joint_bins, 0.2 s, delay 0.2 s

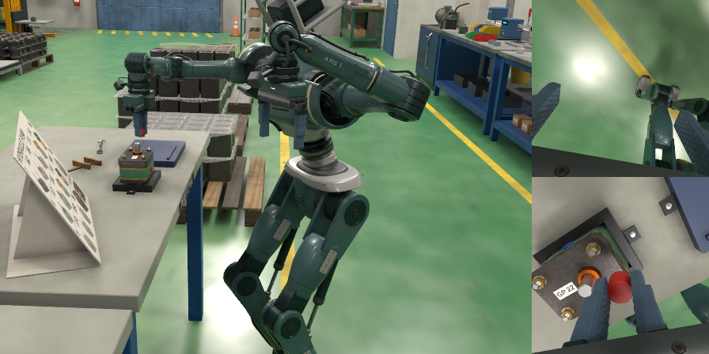R joints 83 50 -74 105 -91 102 102, 451 -231 151, -1 -1 -100, -74 -67 1, 21. L joints 149 80 -122 104 106 -114 31, 350 438 293, -1 1 -100, 12 -99 -1, 110. Torso joints 392. Base. Camera 970 1476 623, -46 -82 -33, -88 48 3

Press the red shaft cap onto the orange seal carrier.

128 122 127 123 127 128 128 1 128 128 128 128 128 128 128 255 128 128 128 128
